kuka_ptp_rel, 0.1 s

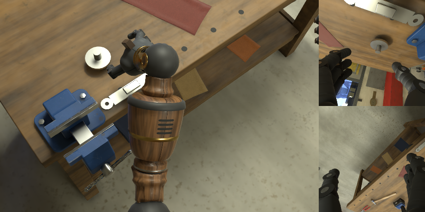R joints 113 -20 4 9 -115 -68, 667 7 441, 0 0 -100, 0 100 0, 126, tips 0 -75 145, 23 74 147, 0 74 147, -23 74 147. L joints 41 18 84 -8 -93 -44, 722 471 155, 47 44 -77, -80 58 -16, 79, tips 0 49 145, 23 -48 147, 0 -48 147, -23 -48 147. Torso joints 764. Camera 209 341 1020, 41 2 -91, 13 -99 3

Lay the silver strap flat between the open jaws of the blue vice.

R: PTP_REL {A1 0.07, A2 -0.02, A3 -0.11, A4 0.02, A5 0.05, A6 0.01}
L: PTP_REL {A1 2.96, A2 -1.79, A3 -6.06, A4 -1.81, A5 -1.43, A6 6.80}
L: GRIP(79.5)
